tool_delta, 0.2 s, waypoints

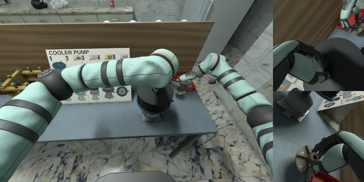R 262 477 436, 0 100 0, -99 0 13, 14, tips 13 26 104, 21 53 105, 5 52 105. L 81 340 311, 1 100 2, -13 2 -99, 27, tips 13 -21 104, 20 -60 106, 6 -60 106. Base. Head -2 41. Camera 551, 0 76 65, 100 0 0

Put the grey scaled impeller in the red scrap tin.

R445478486500499526486t502516495i498491497m500494498 L500500500500500500505t500504500i500496500m500496500 B500500500
